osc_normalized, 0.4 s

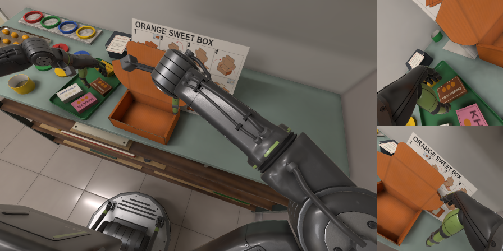R 497 -164 1088, 1 1 -100, 100 -1 1, 96, tips 15 -13 123, 21 105 124, 4 107 125, -12 107 122, -28 101 104. L 583 236 915, 0 0 -100, -93 37 0, 67, tips 15 -6 125, 21 -88 126, 4 -88 125, -12 -89 121, -28 -90 109. Base. Camera 184 -249 1510, 46 7 -89, 28 -96 6

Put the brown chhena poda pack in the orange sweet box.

[0.002, 0.001, -0.001, 0.000, 0.000, 0.000, -1.00, 0.000, 0.000, 0.000, 0.000, 0.000, 0.000, 0.000, 0.000, 0.000, 0.000, 0.000, 0.000, 0.000, 0.000, 0.000, 0.000, -0.001, -0.106, 0.000, 0.000, 0.000, -0.41, 0.000, 0.000, 0.000, 0.000, 0.000, 0.000, 0.000, 0.000, 0.000, 0.000, 0.000, 0.000, 0.000, 0.000, 0.000, 0.000, 0.000, 0.000]
